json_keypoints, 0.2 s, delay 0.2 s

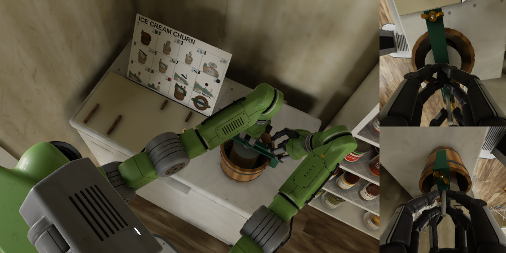R 625 -76 270, -7 54 -84, -99 -14 0, 12, tips 18 -14 147, 18 14 147, -18 12 146, -18 -14 147. L 604 5 253, 0 0 -100, 100 3 0, 0, tips 19 3 146, 18 -8 148, -18 -4 145, -18 7 147. Base. Camera 97 -167 1370, 32 29 -90, 66 -75 0
{"right": {"points": [633.8, -141.1, 370.9, 640.5, -74.0, 270.3, 609.2, -78.4, 270.3], "thumb": [18.4, -13.8, 146.6], "index": [18.4, 13.8, 146.5], "middle": [-18.4, 12.3, 146.0], "ring": [-18.4, -14.2, 146.5]}, "left": {"points": [604.7, 4.5, 372.7, 614.3, 5.3, 252.7, 594.3, 4.6, 252.8], "thumb": [19.1, 3.3, 146.4], "index": [18.4, -8.0, 147.5], "middle": [-18.4, -4.3, 145.2], "ring": [-18.4, 7.3, 147.3]}, "base": [0.0, 0.0, 0.000]}

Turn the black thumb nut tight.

{"right": {"points": [634.4, -141.3, 370.7, 641.0, -74.1, 270.3, 609.7, -78.5, 270.2], "thumb": [18.4, -13.7, 146.6], "index": [18.4, 14.2, 146.8], "middle": [-18.4, 10.8, 145.1], "ring": [-18.4, -14.7, 146.5]}, "left": {"points": [605.3, 4.2, 372.7, 611.0, -3.0, 252.7, 599.2, 13.1, 252.8], "thumb": [18.1, -3.8, 143.5], "index": [18.4, 4.9, 141.6], "middle": [-18.4, 3.2, 142.2], "ring": [-18.4, -4.7, 141.8]}}
